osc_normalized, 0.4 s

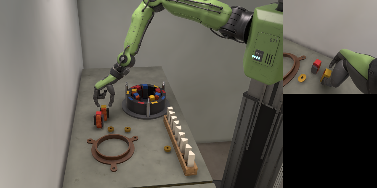R 492 -482 87, 13 20 -97, 82 -57 0, 22, tips 15 21 124, 15 73 125, 6 43 74, -10 40 66. Base. Camera 1003 390 725, -55 -66 -50, -77 63 2

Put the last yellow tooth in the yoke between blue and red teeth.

[-0.001, -0.004, -0.019, 0.000, 0.000, 0.000, 0.53, 0.000, 0.000, 0.000, 0.000, 0.000, 0.000, 0.000, 0.000, 0.000, 0.000, 0.000, 0.000, 0.000, 0.000, 0.000]
